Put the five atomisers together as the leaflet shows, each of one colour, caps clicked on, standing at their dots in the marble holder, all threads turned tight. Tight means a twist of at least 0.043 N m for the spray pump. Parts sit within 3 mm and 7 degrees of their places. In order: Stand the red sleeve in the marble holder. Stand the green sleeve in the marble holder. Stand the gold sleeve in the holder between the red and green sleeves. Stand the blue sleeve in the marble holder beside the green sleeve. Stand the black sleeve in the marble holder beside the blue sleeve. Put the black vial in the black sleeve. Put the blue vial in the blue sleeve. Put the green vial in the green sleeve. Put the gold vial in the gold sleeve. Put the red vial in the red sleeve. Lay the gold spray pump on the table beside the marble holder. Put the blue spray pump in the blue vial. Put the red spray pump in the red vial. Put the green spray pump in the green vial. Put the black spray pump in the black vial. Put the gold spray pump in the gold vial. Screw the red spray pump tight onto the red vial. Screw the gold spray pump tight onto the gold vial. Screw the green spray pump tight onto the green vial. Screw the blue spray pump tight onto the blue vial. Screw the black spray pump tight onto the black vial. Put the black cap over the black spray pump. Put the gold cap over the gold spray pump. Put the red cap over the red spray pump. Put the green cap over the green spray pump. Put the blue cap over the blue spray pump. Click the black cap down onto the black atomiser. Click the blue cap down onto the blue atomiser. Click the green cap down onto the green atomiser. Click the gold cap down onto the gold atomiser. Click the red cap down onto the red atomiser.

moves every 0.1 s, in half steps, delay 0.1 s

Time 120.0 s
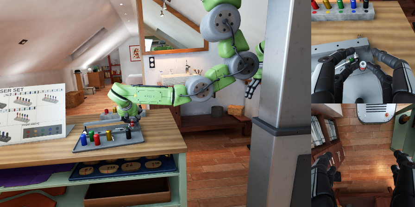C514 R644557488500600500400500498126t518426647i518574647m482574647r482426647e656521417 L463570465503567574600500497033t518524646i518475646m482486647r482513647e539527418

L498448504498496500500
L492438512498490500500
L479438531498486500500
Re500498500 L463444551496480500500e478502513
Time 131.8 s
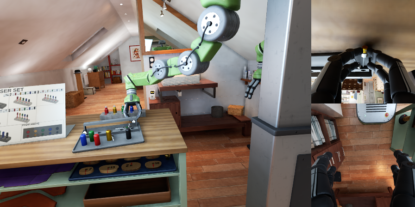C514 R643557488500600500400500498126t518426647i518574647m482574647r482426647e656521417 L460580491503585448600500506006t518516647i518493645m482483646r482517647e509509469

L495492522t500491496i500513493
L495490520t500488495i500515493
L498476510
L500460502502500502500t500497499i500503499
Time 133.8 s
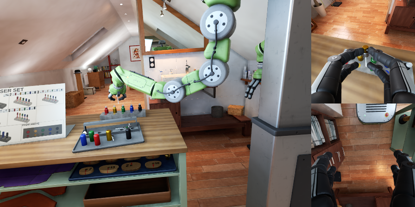C514 R644557488500600500400500498126t518426647i518574647m482574647r482426647e656521417 L433551520471553579595507530006t520516647i518494644m482483646r482517647e519532436

L473520527538500505500
L486532512524500501500
L498524504t498496500i500503499
Lt498494500i500504498
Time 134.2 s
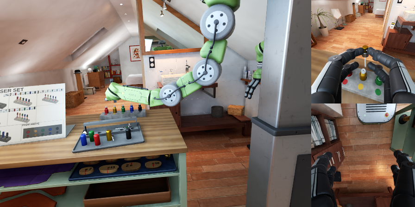C514 R643557488500600500400500498126t518426647i518574647m482574647r482426647e656521417 L426553526470527592595500531005t519515647i518494645m482483646r482517647e515535437

Lt497492499i500506497
Lt498491497i500509495
L502500498502500500500t500491496i500512494
L502506494506500500500t502499498i500505498
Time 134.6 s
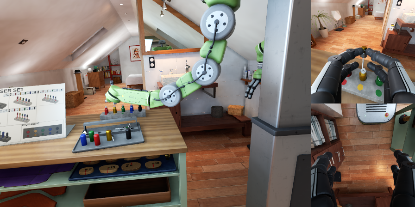C514 R644557488500600500400500498126t518426647i518574647m482574647r482426647e656521417 L426554526470526592595500531000t516509646i518497643m482483646r482517647e515536437

L502512492510500498500t502502500i500501500
L502510494t501503500i500499501
L502502496i500498501
hold
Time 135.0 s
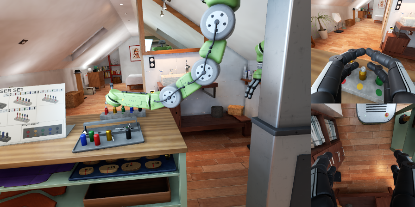C514 R643557488500600500400500498126t518426647i518574647m482574647r482426647e656521417 L426556526471522593595498531000t518512646i518498643m482483646r482517647e515537436

L502496498t500503500i500491502m500502500r500498500
Lt500506501i500485503m500498500r500501500
hold
Li500491501m500498500r500502500
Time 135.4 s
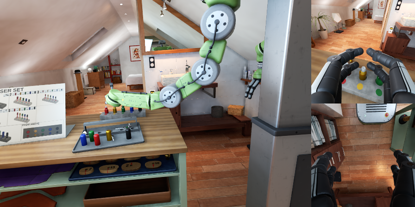C514 R644557488500600500400500498126t518426647i518574647m482574647r482426647e656521417 L426556526471522593595498531009t518515646i518490645m482483646r482517646e515537436

hold
hold
hold
L504490494
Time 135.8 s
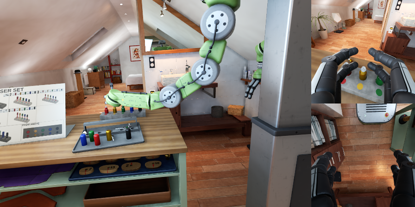C514 R643557488500600500400500498126t518426647i518574647m482574647r482426647e656521417 L426556526471522593595498531021t518518647i518481646m482481646r482519647e515537436

L508478486
L509466480
L509458476
L505468480
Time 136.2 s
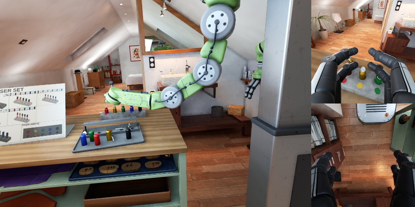C514 R643557488500600500400500498126t518426647i518574647m482574647r482426647e656521417 L427552523471522593595497531021t518518647i518481646m482481646r482519647e517537435

L504486490
hold
hold
hold
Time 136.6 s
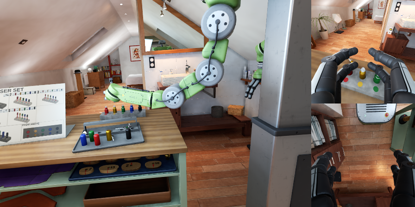C514 R643557488500600500400500498126t518426647i518574647m482574647r482426647e656521417 L428549521471522593595498531021t518518647i518481646m482481646r482519647e518537434

hold
L507498476492500496500
L511502454480500493500
L512502436470500491500
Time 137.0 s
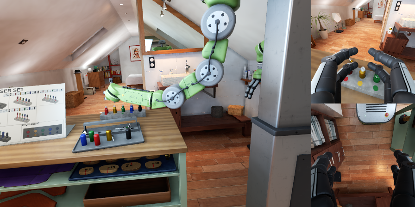C514 R643557488500600500400500498126t518426647i518574647m482574647r482426647e656521417 L428549518471527592595497531021t518518647i518481646m482481646r482519647e519537432

L514502422464500487500
L516504410454502483500
L517508400444502481500
L517508396437500480500
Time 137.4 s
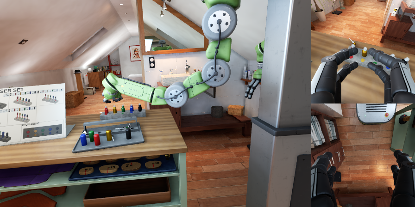C514 R644557488500600500400500498126t518426647i518574647m482574647r482426647e656521417 L431551503475551582595497531021t518518647i518481646m482481646r482519647e519534429

L519508395435500478500
L517506396433500478500
L517508398433500478500
L517508400433500478500
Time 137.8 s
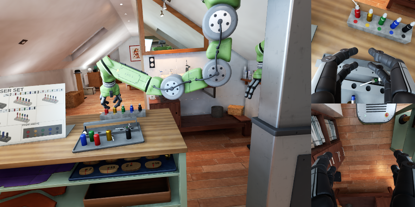C514 R643557488500600500400500498126t518426647i518574647m482574647r482426647e656521417 L435555477487588545594497533021t518518647i518481646m482481646r482519647e514522430

L517510400435498478500
L518514406439498480500
L516518414448500483500
L514524426456502485500
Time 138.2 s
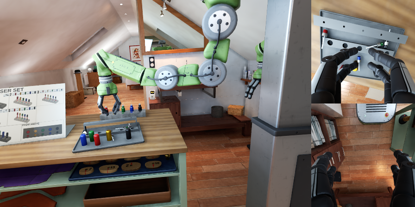C514 R643557488500600500400500498126t518426647i518574647m482574647r482426647e656521417 L439558454501600501593499535021t518518647i518481646m482481646r482519647e510514432

Re500502500 L512532442464502489500e492488508
L509540462472500491500
L505540480482500494500
L504526492
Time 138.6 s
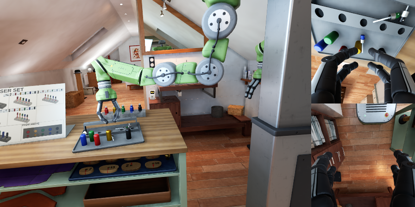C514 R643557488500600500400500498126t518426647i518574647m482574647r482426647e656521417 L441565443508597479594500535021t518518647i518481646m482481646r482519647e509513433

L504506498498500500500
hold
hold
Lt500501499i500499500m500489500r500511500
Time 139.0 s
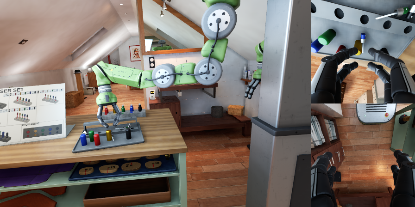C514 R643557488500600500400500498126t518426647i518574647m482574647r482426647e656521417 L441568442510596475594500535021t518518647i518481646m482481646r482519647e508515434

hold
Lt500501500m500489500r500511500
Lm500493500r500507500
hold
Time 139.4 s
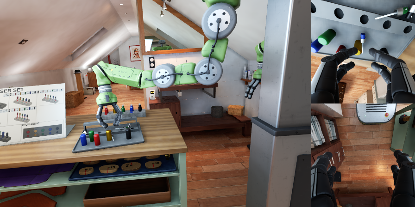C514 R643557488500600500400500498126t518426647i518574647m482574647r482426647e656521417 L441568442509596475594500535023t518519646i518481646m482472647r482528647e508515434

hold
hold
Lr500501500
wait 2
L500528498
L500554498
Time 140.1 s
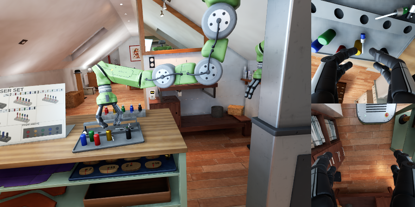C514 R643557488500600500400500498126t518426647i518574647m482574647r482426647e656521417 L441568442509596475594500535023t518520647i518480646m482468647r482533647e508516434

L500552498
L500538498
L502528498
L504522498500500502500
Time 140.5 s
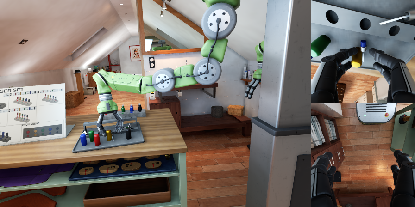C514 R643557488500600500400500498126t518426647i518574647m482574647r482426647e656521417 L441580442510596475594499535023t518520647i518480646m482468647r482533647e508520434

L504512498
hold
hold
Lt500495500i500509500
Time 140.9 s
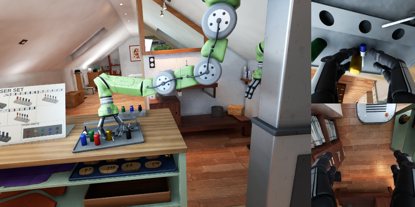C514 R644557488500600500400500498126t518426647i518574647m482574647r482426647e656521417 L441582442509596475593500536023t518520647i518480646m482468647r482533647e509521434

Li500511499
Li500511499
Lt501498500i500512497
Lt501496499i500514496
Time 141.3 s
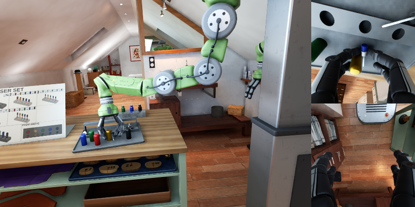C514 R643557488500600500400500498126t518426647i518574647m482574647r482426647e656521417 L441582442509596475593500536013t518517647i518487647m482468647r482533647e509521434

Lt501493498
Lt501491496
Lt500488495
Lt500486493
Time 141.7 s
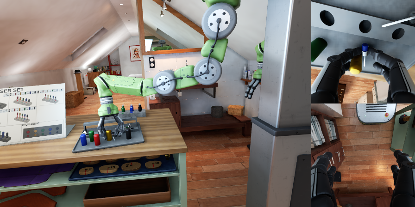C514 R643557488500600500400500498126t518426647i518574647m482574647r482426647e656521417 L441582442509596475593500536012t519517647i518489647m482468647r482533647e509521434

Lt499484493
hold
hold
L502482498t500500501
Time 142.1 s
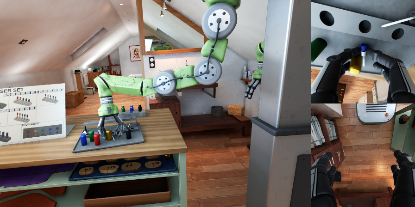C514 R644557488500600500400500498126t518426647i518574647m482574647r482426647e656521417 L441582442509596475593500535011t518514646i518487648m482468647r482533647e509521434

L502460498t500501502
L502440498t500502503
L502430502502500500500t500497500
L507426522516500502500t500491497
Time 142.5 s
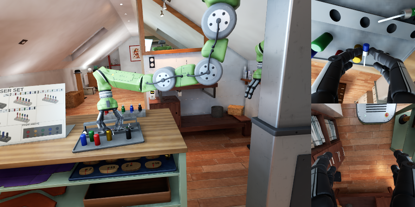C514 R643557488500600500400500498126t518426647i518574647m482574647r482426647e656521417 L441571443509597476594500535012t518521650i518493646m482468647r482533647e509516433

L511428548532502503500t500485493
L518442576546506505500e520490489
L521458598558508508500t500495497e526508489
L521472609564508510500t500494497e532518487
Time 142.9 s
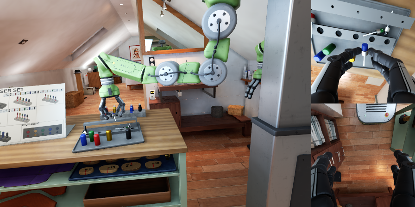C514 R643557488500600500400500498126t518426647i518574647m482574647r482426647e656521417 L444559456505600502595495532011t518516647i518489648m482468647r482533647e512512432

L521478611566508512500t500493497e534532487
L521482611566508512500t500489497e536546487
L521484611566506514500t500487496
L521484613566506516500t500485496
